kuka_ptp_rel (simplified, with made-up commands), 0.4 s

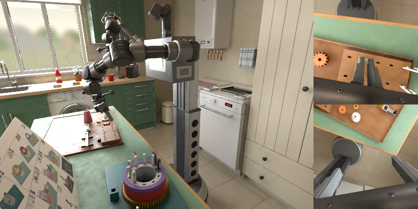R joints -38 146 61 137 -61 31 160, 373 -228 346, 0 0 -100, 50 -87 0, 110. L joints 94 -3 -123 68 -72 35 149, 500 69 92, -37 6 -93, 18 98 0, 8. Torso joints 845. Base. Camera 743 1053 482, -47 -83 -31, -86 50 -4

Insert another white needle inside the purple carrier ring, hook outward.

R: PTP_REL {A1 -0.09, A2 0.18, A3 -0.02, A4 -0.29, A5 -0.03, A6 0.08, A7 -0.13}
L: PTP_REL {A1 9.55, A2 8.78, A3 -1.40, A4 13.47, A5 0.98, A6 -1.06, A7 -9.51}
L: GRIP(0.0)
